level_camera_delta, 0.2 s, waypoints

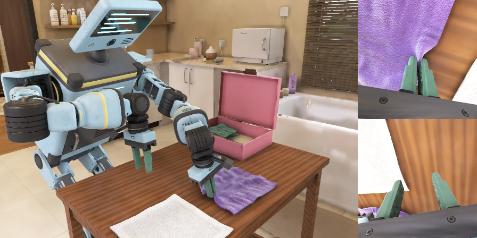R -127 448 880, 8 99 -10, -68 13 72, 46. L 92 541 866, 20 97 14, -70 25 -67, 5. Base. Camera 1287, -1 31 95, 100 3 0

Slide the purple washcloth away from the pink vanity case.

R500500500 L494502495500500501495 B500500500
